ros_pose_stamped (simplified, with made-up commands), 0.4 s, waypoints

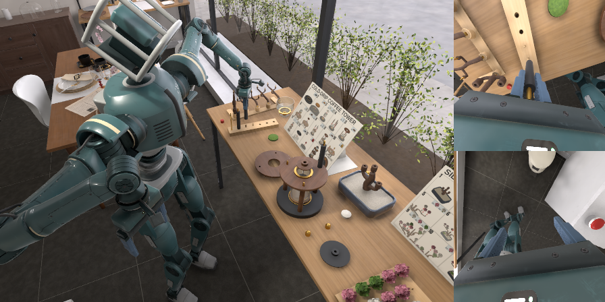R 268 -369 431, 0 0 -100, -12 -99 0, 97. L 139 618 170, 0 1 -100, 16 -99 -1, 19. Base. Camera 651 -659 1053, -34 67 -66, 91 40 -7
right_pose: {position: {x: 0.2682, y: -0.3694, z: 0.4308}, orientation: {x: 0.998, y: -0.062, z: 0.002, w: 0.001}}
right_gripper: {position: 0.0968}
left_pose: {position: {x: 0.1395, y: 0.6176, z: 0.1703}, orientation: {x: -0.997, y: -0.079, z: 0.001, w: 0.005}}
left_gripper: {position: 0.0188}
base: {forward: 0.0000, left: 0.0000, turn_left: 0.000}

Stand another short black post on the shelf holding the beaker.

right_pose: {position: {x: 0.2683, y: -0.3694, z: 0.4309}, orientation: {x: 0.998, y: -0.062, z: 0.002, w: 0.001}}
left_pose: {position: {x: 0.2347, y: 0.5079, z: 0.2199}, orientation: {x: -0.997, y: -0.080, z: 0.002, w: 0.004}}
left_gripper: {position: 0.0089}
base: {forward: 0.0000, left: 0.0001, turn_left: 0.000}
